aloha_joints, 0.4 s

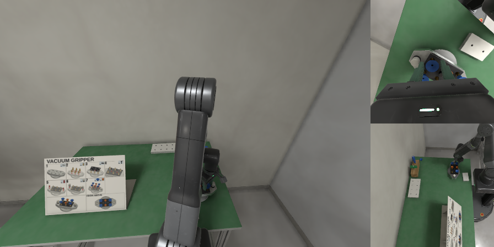R joints 19 33 116 0 32 125, 356 -174 945, 0 0 -100, -58 81 0, 42. Torso joints 533. Base. Camera -78 -8 1601, 87 -7 -49, -8 -100 0
[0.340, 0.573, 2.019, 0.003, 0.551, 2.181, 0.38, 0.533, 0.000, 0.000, 0.000]

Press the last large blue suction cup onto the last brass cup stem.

[0.332, 0.514, 1.941, 0.003, 0.689, 2.189, 0.46, 0.533, 0.000, 0.000, 0.000]
